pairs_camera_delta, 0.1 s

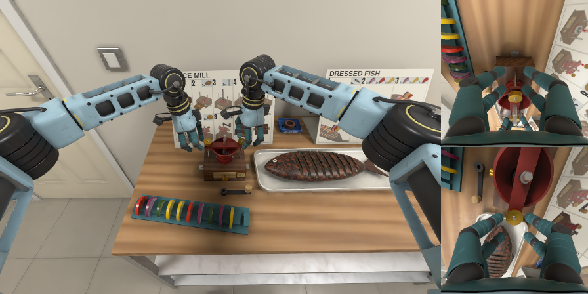R 89 -26 588, 0 70 72, -26 -69 67, 33, tips 19 -25 131, 19 24 131, -19 24 131, -19 -24 131. L -83 -14 588, 21 68 71, -1 -72 69, 28, tips 19 22 131, 19 -22 131, -19 -22 131, -19 22 131. Base. Head 0 46. Camera 552, 0 -69 -72

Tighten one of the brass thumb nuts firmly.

R: position x=+0 y=+1 z=+0 rotation rx=+0.0 ry=+0.0 rz=+0.1 grip=-11 thumb thumb_x=+0 thumb_y=+6 thumb_z=+0 index index_x=+0 index_y=-5 index_z=+0 middle middle_x=+0 middle_y=-6 middle_z=+0 ring ring_x=+0 ring_y=+5 ring_z=+0 | L: position x=+0 y=+0 z=+0 grip=-1 thumb thumb_x=+0 thumb_y=+0 thumb_z=+0 index index_x=+0 index_y=+1 index_z=-1 middle middle_x=+0 middle_y=+1 middle_z=+0 ring ring_x=+0 ring_y=-1 ring_z=+0 | base forward=+0 left=+0 turn_left=+0.0
